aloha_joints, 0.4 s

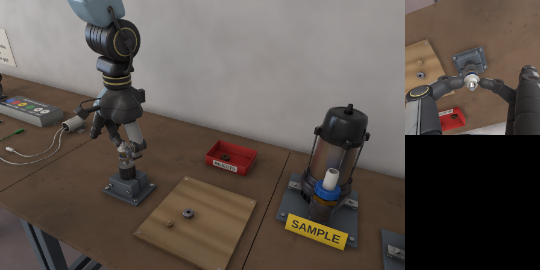R joints 28 22 14 135 -6 23 -83, 493 -102 891, 1 5 -100, 29 96 5, 29, tips 0 -28 158, 30 111 168, 0 24 160, -30 110 168. Torso joints 487. Camera 83 -557 1274, 76 42 -50, 50 -87 3
[0.481, 0.391, 0.242, 2.359, -0.096, 0.406, -1.447, 0.19, 0.000, -0.028, 0.158, 0.030, 0.111, 0.168, 0.000, 0.024, 0.160, -0.030, 0.110, 0.168, 0.487]

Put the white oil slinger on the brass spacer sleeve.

[0.477, 0.395, 0.240, 2.358, -0.099, 0.403, -1.443, 0.09, 0.000, -0.027, 0.157, 0.030, 0.117, 0.163, 0.000, 0.021, 0.159, -0.030, 0.110, 0.168, 0.487]
